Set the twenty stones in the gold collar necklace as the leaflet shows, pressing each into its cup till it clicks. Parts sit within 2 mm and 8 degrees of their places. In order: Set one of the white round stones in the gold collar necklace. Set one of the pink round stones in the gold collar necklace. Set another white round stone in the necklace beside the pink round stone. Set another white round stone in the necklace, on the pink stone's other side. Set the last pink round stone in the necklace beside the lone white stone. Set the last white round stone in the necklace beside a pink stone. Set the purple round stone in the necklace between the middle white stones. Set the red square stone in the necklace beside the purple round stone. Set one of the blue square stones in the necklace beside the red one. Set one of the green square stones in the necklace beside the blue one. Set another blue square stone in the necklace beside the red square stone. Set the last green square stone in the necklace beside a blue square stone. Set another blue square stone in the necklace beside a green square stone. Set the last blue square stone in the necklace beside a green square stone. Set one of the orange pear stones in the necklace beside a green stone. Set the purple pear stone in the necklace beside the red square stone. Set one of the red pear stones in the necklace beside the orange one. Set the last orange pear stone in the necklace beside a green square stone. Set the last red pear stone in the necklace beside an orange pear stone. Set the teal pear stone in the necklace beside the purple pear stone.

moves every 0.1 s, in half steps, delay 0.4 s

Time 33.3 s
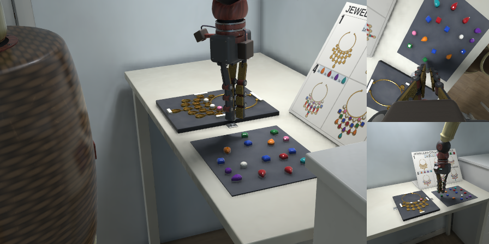C523 R525600506500600499437499422011e487439469

R499498557502504499500
R500496535
R501496515
hold
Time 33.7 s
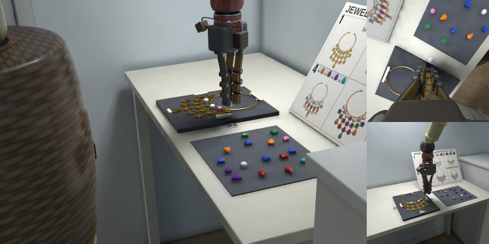C523 R525600527500600499433499426011e485445479

hold
R499496498
hold
hold
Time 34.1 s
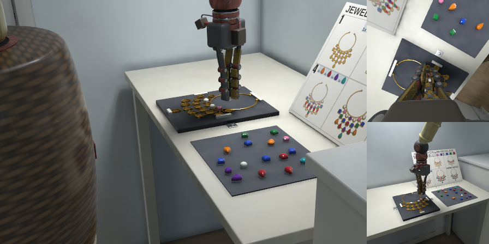C523 R525600532500600500432500427011e484447481

R499512498500502500500
R498526500
R499530498
R500520500
R499512498
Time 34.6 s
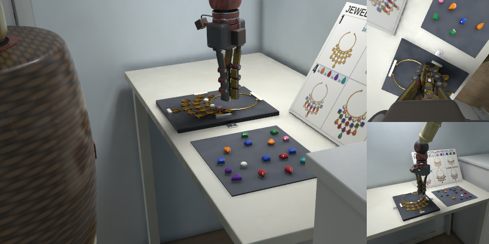C523 R525601532500600500432500427011e484448481

R499506498
R499504498
R499502498
R500500498
